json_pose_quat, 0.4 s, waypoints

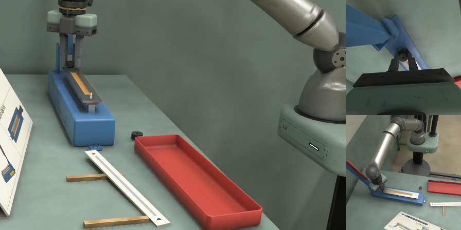R 691 -165 105, 0 0 -100, -88 48 0, 23. Camera 916 1163 422, -34 -89 -31, -94 33 9
{"arm": {"position": [0.691, -0.165, 0.105], "rotation": [0.002, 0.511, -0.860, 0.000], "gripper": 0.023}}

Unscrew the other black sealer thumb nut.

{"arm": {"position": [0.691, -0.165, 0.109], "rotation": [0.001, 0.503, -0.865, 0.000], "gripper": 0.034}}
